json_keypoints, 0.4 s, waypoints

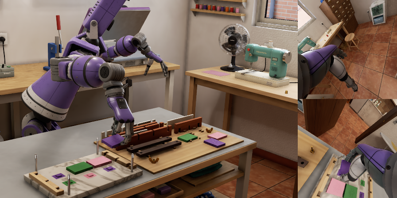R 262 -774 131, -18 8 -98, 54 -82 -17, 49, tips 15 12 124, 24 73 125, 7 78 125, -10 42 56. L 455 302 122, 0 0 -100, -100 0 0, 96, tips 15 12 123, 21 -106 124, 4 -106 125, -13 -107 122. Base. Camera 267 -2145 654, 6 96 -27, 100 -5 4
{"right": {"points": [283.1, -783.4, 248.9, 243.0, -745.5, 137.0, 280.3, -801.9, 125.5], "thumb": [15.0, 11.9, 124.2], "index": [24.1, 73.4, 125.3], "middle": [6.5, 77.7, 125.1], "ring": [-9.9, 42.2, 56.0]}, "left": {"points": [455.1, 301.7, 241.6, 396.9, 301.7, 121.6, 512.9, 301.9, 121.5], "thumb": [15.0, 12.0, 123.1], "index": [21.1, -105.6, 124.2], "middle": [4.0, -106.2, 125.3], "ring": [-12.6, -106.9, 121.5]}, "base": [0.0, 0.0, 0.000]}

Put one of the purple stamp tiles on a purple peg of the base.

{"right": {"points": [270.7, -796.6, 187.1, 236.4, -760.4, 74.7, 260.5, -807.3, 65.0], "thumb": [16.0, 27.4, 122.4], "index": [22.9, 63.4, 123.5], "middle": [6.3, 70.8, 123.0], "ring": [-9.9, 42.2, 55.9]}, "left": {"points": [455.3, 301.6, 241.2, 397.3, 301.6, 121.2, 513.3, 301.7, 121.3]}, "base": [-0.7, -0.1, 0.000]}
